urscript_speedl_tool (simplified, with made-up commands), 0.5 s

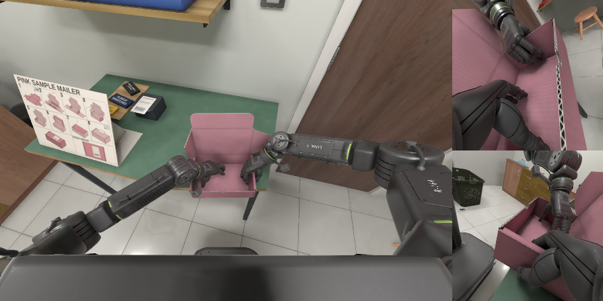R 99 636 280, 1 95 -32, -100 0 -3, 11, tips 15 29 103, 20 52 105, 3 53 105, -11 54 102, -23 52 92. L -52 646 295, 1 100 1, -81 1 -59, 81, tips 12 9 103, 18 -88 105, 4 -92 104, -11 -90 102, -24 -88 86. Base. Head 0 56. Camera 1438, 0 83 56, 100 0 0

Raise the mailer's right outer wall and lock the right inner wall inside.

right: speedl(in_tool([0.003, -0.001, -0.015, 0.00, 0.00, 0.00]), a=5)
right: rq_move(253)
right: set_thumb([0.000, 0.003, 0.000])
right: set_index([0.000, -0.005, -0.002])
right: set_middle([0.001, -0.004, 0.000])
right: set_ring([0.000, 0.000, 0.000])
right: set_little([0.002, -0.002, -0.001])
left: speedl(in_tool([-0.001, -0.001, 0.001, 0.00, 0.00, 0.00]), a=5)
left: rq_move(0)
left: set_thumb([0.000, 0.000, 0.000])
left: set_index([0.000, 0.000, 0.000])
left: set_middle([0.000, 0.000, 0.000])
left: set_ring([0.000, 0.000, 0.000])
left: set_little([0.000, 0.000, 0.000])
set_base([0.000, 0.000, 0.000])
set_head([0.00, 0.00])
